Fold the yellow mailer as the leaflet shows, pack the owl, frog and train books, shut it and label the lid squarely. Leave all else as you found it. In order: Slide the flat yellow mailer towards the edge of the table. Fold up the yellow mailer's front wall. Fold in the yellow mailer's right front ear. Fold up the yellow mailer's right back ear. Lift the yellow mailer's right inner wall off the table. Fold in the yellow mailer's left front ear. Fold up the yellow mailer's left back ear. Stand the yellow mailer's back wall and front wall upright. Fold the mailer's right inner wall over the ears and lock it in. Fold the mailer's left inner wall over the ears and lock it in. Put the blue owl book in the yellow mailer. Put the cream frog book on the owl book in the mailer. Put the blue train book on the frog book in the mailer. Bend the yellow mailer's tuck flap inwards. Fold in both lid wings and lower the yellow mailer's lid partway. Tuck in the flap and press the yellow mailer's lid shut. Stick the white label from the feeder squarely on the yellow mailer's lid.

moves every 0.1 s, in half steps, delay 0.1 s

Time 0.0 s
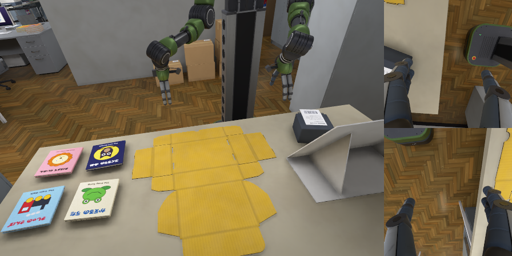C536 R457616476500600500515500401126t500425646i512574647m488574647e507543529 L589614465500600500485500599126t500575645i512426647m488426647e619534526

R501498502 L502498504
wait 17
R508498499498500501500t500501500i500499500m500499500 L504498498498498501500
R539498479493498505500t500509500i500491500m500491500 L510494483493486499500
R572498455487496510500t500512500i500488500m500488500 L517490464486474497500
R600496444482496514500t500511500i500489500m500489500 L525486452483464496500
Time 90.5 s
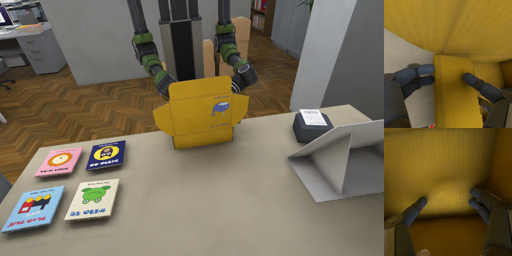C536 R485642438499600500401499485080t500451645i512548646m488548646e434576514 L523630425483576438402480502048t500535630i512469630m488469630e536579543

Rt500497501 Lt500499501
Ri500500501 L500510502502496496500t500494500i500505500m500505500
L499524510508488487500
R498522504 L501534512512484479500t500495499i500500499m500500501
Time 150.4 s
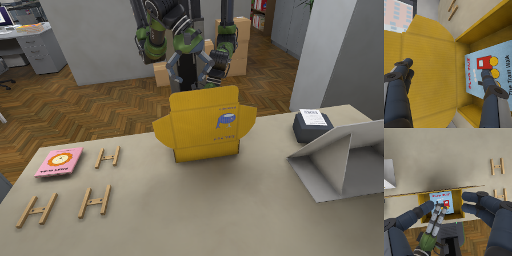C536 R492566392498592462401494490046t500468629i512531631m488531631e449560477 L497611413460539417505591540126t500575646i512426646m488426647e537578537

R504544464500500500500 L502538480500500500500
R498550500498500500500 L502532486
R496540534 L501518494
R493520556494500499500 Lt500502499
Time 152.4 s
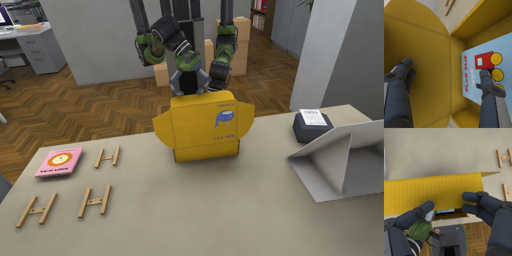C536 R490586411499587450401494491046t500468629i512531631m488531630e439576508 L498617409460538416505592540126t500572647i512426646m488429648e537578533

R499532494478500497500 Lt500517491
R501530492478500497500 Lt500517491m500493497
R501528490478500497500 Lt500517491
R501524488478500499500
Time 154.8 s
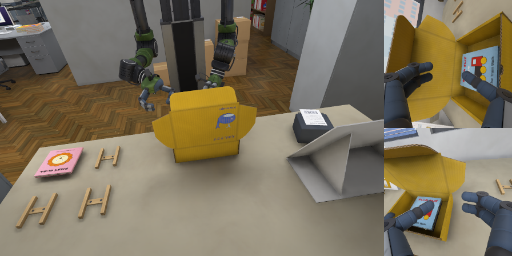C536 R459599415539537415408507461046t500468629i512531631m488531631e430578541 L504604426459536416486589544045t500530634i512469635m488468637e539578549

R468530462468472482500 L541502509509484539500t500486492i500511494m500512495
R478524449472470483500 L539502509509486539500t500503499i500498499m500498498
R500510430482470486500 L539502509509486539500t500507499i500496498m500497497
R520498420491470491500 L541502509509486539500t500510501
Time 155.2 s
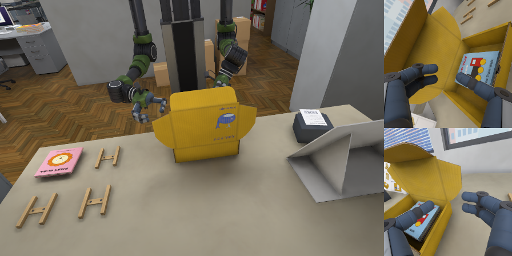C536 R455603406557517419418509444046t500468629i512531631m488531631e428579524 L511604427459531414461579547039t500528630i512472632m488471632e538578552

R523492438496480496500 L541502509509486541500
L541504511509486541500i500499500
L541502511509486539500
L541500513509484539500
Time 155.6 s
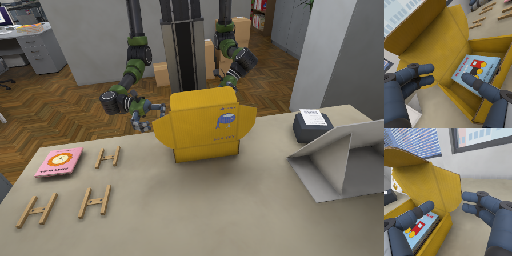C536 R458602398564514425423510437046t500468629i512531631m488531631e425577512 L518604428459526412438563547046t500532629i512469631m488469631e536578554

R502498504 L539502511509484539500
L539502509509486539500
L539504507509486539500
R500500500500498500500 L539502507509486539500
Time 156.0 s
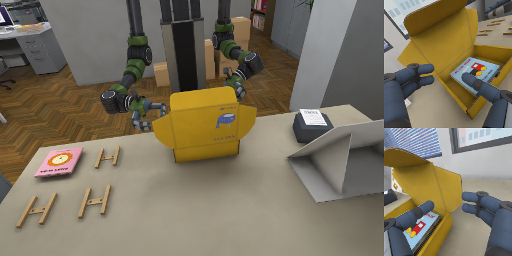C536 R458602398564514424423509437046t500468629i512531631m488531631e425577512 L525605429461521410421542544046t500532629i512469631m488469631e535578554

L539502509509486539500
L539502509509486539500
L539500509509486541500
L540500505509486541500
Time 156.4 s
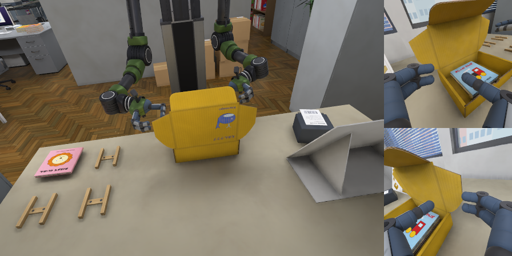C536 R458602398565514425424509436046t500468629i512531631m488531631e425577512 L532605430464518408411522539046t500532629i512469631m488469631e534578553

L539500493511488540500
L538496472510492537500
L529492443507500527500
L520488418504510517500
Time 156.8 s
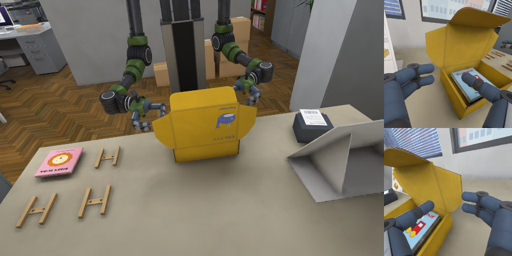C536 R458602398565514425424509436046t500468629i512531631m488531631e425577512 L539605428466516407406496534046t500532629i512469631m488469631e535578549

L511484403501514508500
L507484404500516504500
L504488436
L501494472500506500500
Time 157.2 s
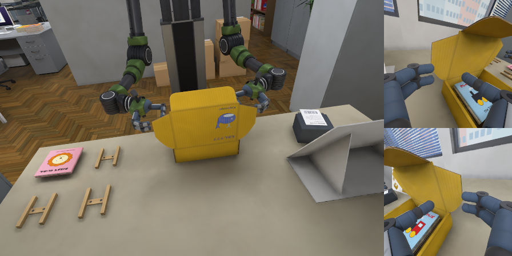C536 R458602398565514425424509436046t500468629i512531631m488531631e425577512 L541603411457514411410491542046t500532629i512469631m488469631e543578532

hold
hold
L500498502
R503498494 L501496494
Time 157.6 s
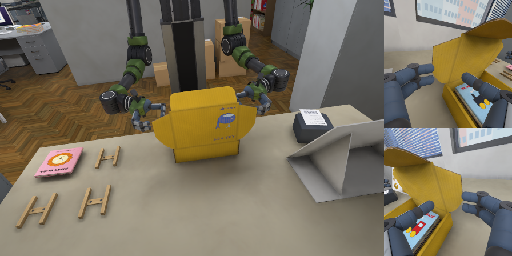C536 R458602399565514425424509436046t500468629i512531631m488531631e425577512 L541602409456514411410491543046t500532629i512469631m488469631e545577527

R510492463500502500500 L505490458
R516484431500504500500 L507484422500502500500
R517484423 L508484414
R515492437 L502492430
